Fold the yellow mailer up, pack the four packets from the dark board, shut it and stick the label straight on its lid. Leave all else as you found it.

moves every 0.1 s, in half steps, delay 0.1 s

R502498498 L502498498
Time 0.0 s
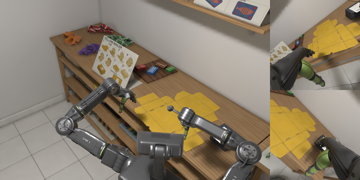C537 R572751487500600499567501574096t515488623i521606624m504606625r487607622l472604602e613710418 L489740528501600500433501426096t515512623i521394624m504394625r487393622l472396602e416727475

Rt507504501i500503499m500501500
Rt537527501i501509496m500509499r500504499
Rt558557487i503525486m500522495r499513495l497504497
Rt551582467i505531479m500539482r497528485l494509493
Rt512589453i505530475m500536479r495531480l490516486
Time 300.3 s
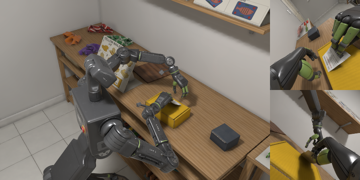C537 R551759563555564554535424554000t515540624i524553625m506550624r490543556l478542551e539770454 L571759580503600497429504571046t515484624i524423625m506423625r490460566l478461560e481705608

R492504493500494500500
R495506496
hold
R498500499
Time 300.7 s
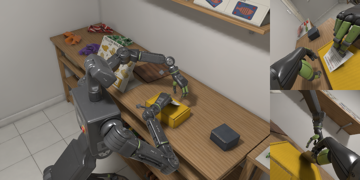C537 R550760562553564556533424555000t515540624i524553625m506550624r490543556l478542551e540770452 L571759580503600497429504571046t515484624i524423625m506423625r490460566l478461560e481705608

hold
hold
hold
L486508486t500495500i500505500m500505500
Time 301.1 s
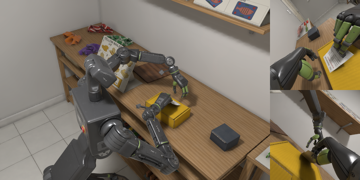C537 R549760562553564556533424555000t515540624i524553625m506550624r490543556l478542551e540770452 L571759580503600497429504571046t515484624i524423625m506423625r490460566l478461560e481705608

L475518477e486492509
L468524472t500495500i500505500
L471526471t500496500i500505500m500505500
L480528481t500496500
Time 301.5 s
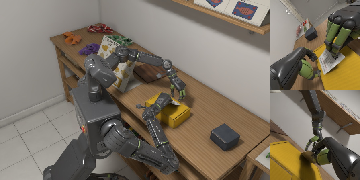C537 R549760562553564556533424555000t515540624i524553625m506550624r490543556l478542551e540770452 L566763575503600497429504571037t515479624i524428625m506428625r490460566l478461560e478703609

L491524490t500496500
L497524497t500493499i500503499m500503499r500500499l501500499
R499500497 L499524497t500499500i500501500m500500501l501500500
R496506494 L498516499
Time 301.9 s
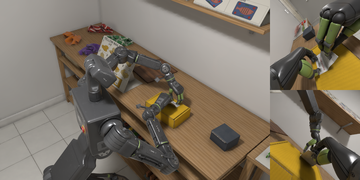C537 R550760562553564556533424555000t515539624i524553625m506550624r490543556l478542551e540770452 L565769574503600497429504570027t516474624i524432625m506432625r490460566l479461560e477705611

R492512493t500510496i499495498 Li500499501m500499501
R493518491t500512496 Lt499502501i500499500
R493518491i498494498m499494497
R495512496t501512496 Lt498502501
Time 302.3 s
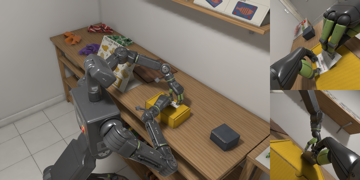C537 R548763561553564556533423555000t515540624i524552625m506550624r490543556l478542551e538772450 L564769573503600498429504570028t516474624i524431625m506431626r490460566l479461560e477706611

Ri498493498 Lt499503501
R502500501t501513495i498493497
hold
Rt501510497i499494498m500495498 Lt498503500
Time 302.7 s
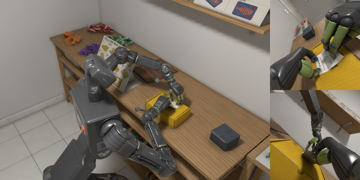C537 R548764561553564556533424555000t515540624i523552625m505549624r490543556l478542551e537773449 L565769573503600498429504570028t515474624i524431625m506431626r490460566l479461560e477706610

Rt500503499i500498499m500498499
Rt500499500i500501500m500501500
Rt500497500i500503500m500503500 Lt498504501
Rt500495500i500505500m500505500
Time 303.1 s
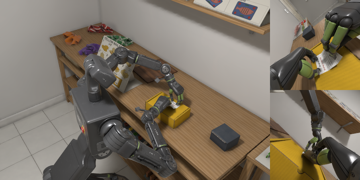C537 R548764561553564556533424555000t515539624i523554625m505551624r490543556l478542551e537773449 L565769573503600497429504570028t515475624i524431625m506431626r490460566l479461560e477706610

Rt500488500i500512500m500514500r500498504l501498503
Rt499487500i500510500r500499503l500499503
Rt499488500m501509501r500498507l501498505
Rt498491500r500499504l500499503
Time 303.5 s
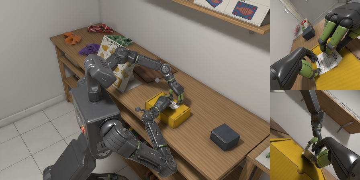C537 R548764561553564556533424555023t516527624i524564625m505564625r490541559l478541554e537773450 L565769573503600497429504570028t515475624i524431625m506431626r490460566l479461560e477706610

Lt498504501
Rr500500502l500500502 L496508499
Rt497499500r500500502 L490492494
Rt497501501 L482476486t498505501
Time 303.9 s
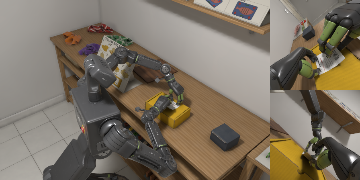C537 R548764561553564556533424555028t516522624i524565625m506565625r490540563l478540557e537773450 L564769573502600497429503570029t514475625i524431625m506431626r490460566l479461560e477706610

Rt498502501r500500502l500500502 L474476474t500502500e483474506
Rt501500500m500499499r500500502l501499502 L468492468t501498499e485478505
Rt501503500i500502500m500503500l500500501 L475514477e495494502
R495500496t501503500m500503500l500500501 L489528489t501497499
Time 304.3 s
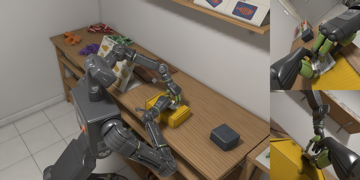C537 R548764561553564556533424555027t514523624i524565625m506564625r490540565l479539559e537772449 L559767568503600497429504570031t514477625i524431625m506431626r490460566l479461560e474701612

R488500487t501504500 L497520497
R475496477e498502484
R469496470t501504499
R468500468t500501500 Lt500500501
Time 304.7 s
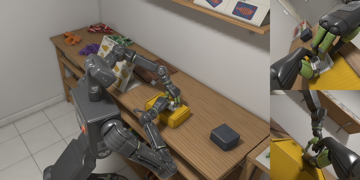C537 R545764558553563556533423555026t515526624i524567625m506567625r490540566l478539560e537773448 L558770568503600497429504570029t515475624i524431625m506431626r490460566l479461560e474702612

R463510457494502509500
R457520446491504516500t500499500 Lt501500501
R461532448491504516500e483514472
R470542458492504514500e483512472
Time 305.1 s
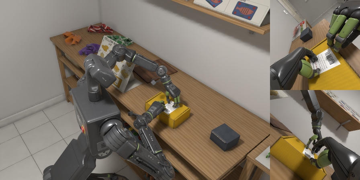C537 R536768548549569553540428557025t515527624i524567625m506567625r490540566l478539560e534776443 L558770568503600497429504570029t514475624i524431625m506431626r490460566l479461560e474702612

R486560477e478516470
R496570494e474516472 Lt501501500
R500548500
R500516500
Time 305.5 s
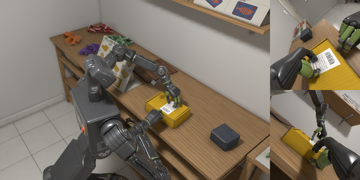C537 R533781544546573550544432559026t515527624i524567625m506567625r490540566l478539560e529779436 L558770568503600498429504570029t515475624i524431625m506431626r490460566l479461560e474702612

hold
Lt501501500
hold
Lt502501501
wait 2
R499498502
hold
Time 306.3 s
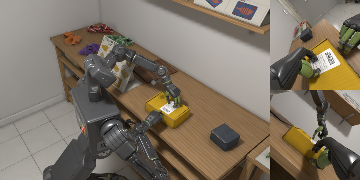C537 R533781544546573550544432559026t515527624i524567625m506567625r490540566l478539560e528780435 L558770568503600498429504570029t515475625i524431625m506431626r490460566l479461560e474702612

hold
R499498497
R504498501 L500498500
R510498506 L503482503
R512496509 L513474512t501501500
